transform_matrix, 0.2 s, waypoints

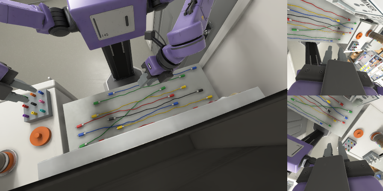R 468 -317 415, -12 10 -99, 61 -78 -15, 22. L 505 17 324, -7 -46 -89, 12 -89 45, 22. Base. Camera 717 -67 776, -34 13 -93, 34 94 0
right matrix: 0.787 0.607 -0.115 0.468 0.617 -0.780 0.105 -0.317 -0.026 -0.154 -0.988 0.415; gripper: 0.022
left matrix: 0.990 0.124 -0.073 0.505 0.077 -0.885 -0.458 0.017 -0.122 0.448 -0.886 0.324; gripper: 0.022
base: 0.000 0.000 0.000

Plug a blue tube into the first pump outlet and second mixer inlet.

right matrix: 0.549 0.817 -0.175 0.460 0.835 -0.540 0.104 -0.314 -0.009 -0.203 -0.979 0.387
left matrix: 0.984 0.176 -0.008 0.516 0.134 -0.780 -0.611 -0.008 -0.114 0.600 -0.792 0.297
